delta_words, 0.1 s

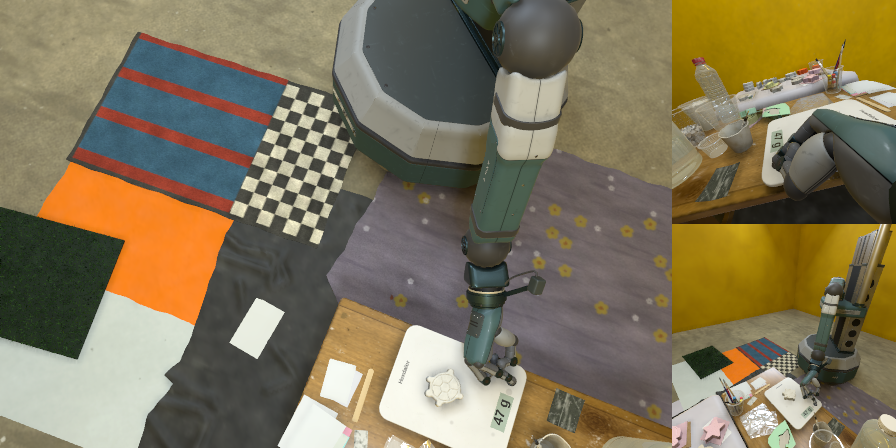R 288 977 32, 59 54 -60, -71 -1 -70, 0, tips 21 44 81, 18 46 124, 6 44 74. Camera 1003, -1 95 30, 100 1 0

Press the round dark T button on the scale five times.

R left 1 up 10 away 2 tipaway 1t500500500i500502500m500500500
